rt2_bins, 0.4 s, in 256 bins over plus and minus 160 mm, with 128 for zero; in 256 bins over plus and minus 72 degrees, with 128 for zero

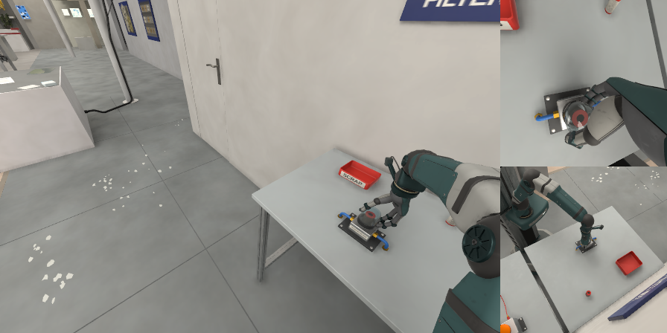R 590 63 93, -16 58 -80, 20 -77 -60, 65, tips 14 9 125, 21 89 125, 3 88 126. Base. Camera 15 215 626, 69 39 -61, 49 -87 0

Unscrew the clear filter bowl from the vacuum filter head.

0 130 130 128 128 128 202 122 128 128 128 128 128 128 128 128 128 128 128 128
